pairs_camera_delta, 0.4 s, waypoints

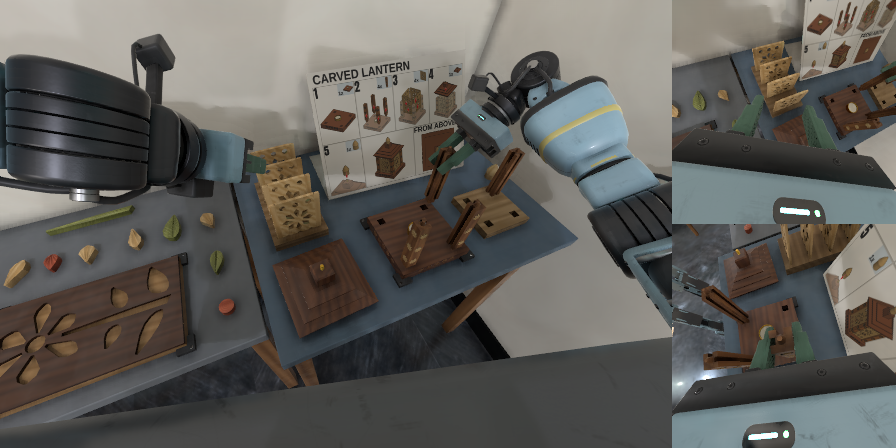R 217 -127 581, -68 62 40, -33 -74 59, 23. L -139 -86 390, 13 -12 98, 98 16 -11, 55. Base. Head -7 52. Camera 550, 0 -62 -79

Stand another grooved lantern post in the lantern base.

R: position x=-7 y=+12 z=+15 rotation rx=+0.0 ry=-1.8 rz=-2.4 grip=-23 | L: position x=+0 y=+0 z=+0 | base forward=+0 left=+0 turn_left=+0.0
